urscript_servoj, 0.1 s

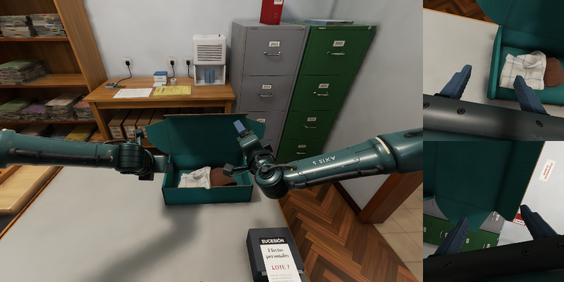R joints 96 36 -125 111 -14 -71 3, 598 -131 270, 99 10 -8, 2 48 88, 87. L joints 100 35 -123 102 46 -49 -92, 580 155 159, 64 -6 -77, -7 -100 2, 72. Torso joints 473. Base. Head -3 36. Camera 117 -4 597, 81 -4 -58, -5 -100 0
servoj([1.6729, 0.6218, -2.1794, 1.9413, -0.2417, -1.2376, 0.0512]) # right
rq_move(54) # right
servoj([1.7388, 0.6135, -2.1492, 1.7734, 0.8038, -0.8483, -1.6086]) # left
rq_move(88) # left
set_torso([0.473])
set_base([0.000, 0.000, 0.0000])
set_head([-0.0501, 0.6206])

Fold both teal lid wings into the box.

servoj([1.6645, 0.7114, -2.1957, 1.9572, -0.3403, -1.1563, -0.0780]) # right
rq_move(48) # right
servoj([1.7300, 0.7128, -2.1386, 1.8131, 0.6065, -0.7617, -1.5801]) # left
rq_move(72) # left
set_base([0.000, 0.000, -0.0002])
